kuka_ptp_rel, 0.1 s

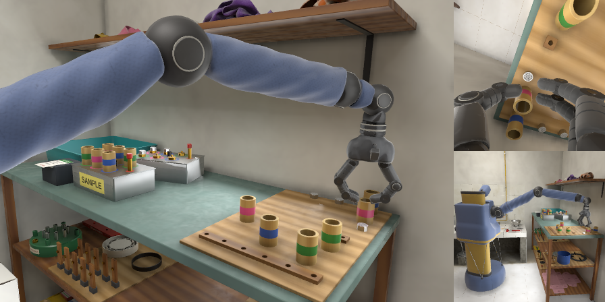R joints 8 122 -91 44 -26 76 24, 0 -1244 87, 2 0 -100, 76 65 1, 25, tips 0 -24 159, 15 23 160, -15 23 160. Torso joints 391. Base. Camera -522 -525 372, 85 -49 -19, -50 -87 2

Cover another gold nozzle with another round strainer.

GRIP(24.4)
